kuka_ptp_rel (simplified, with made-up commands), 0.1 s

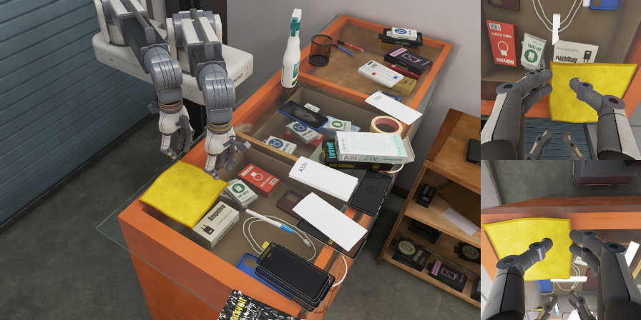R joints -57 98 244 1 -97 -125, 410 387 70, 0 2 -100, -100 -4 0, 23, tips 0 -21 145, 12 20 147, -12 20 147. L joints 46 100 95 1 -101 136, 407 530 72, 0 -1 -100, 100 3 0, 24, tips 0 21 146, 12 -20 147, -12 -20 147. Torso joints 715. Camera 986 972 825, -60 -39 -70, -56 83 1

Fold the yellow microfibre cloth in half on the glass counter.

R: PTP_REL {A1 0.21, A2 -0.96, A3 0.5, A4 0.28, A5 0.64, A6 -0.60}
R: GRIP(23.5)
L: PTP_REL {A1 -0.33, A2 -1.24, A3 -1.9, A4 -0.40, A5 1.15, A6 0.69}
L: GRIP(24.1)
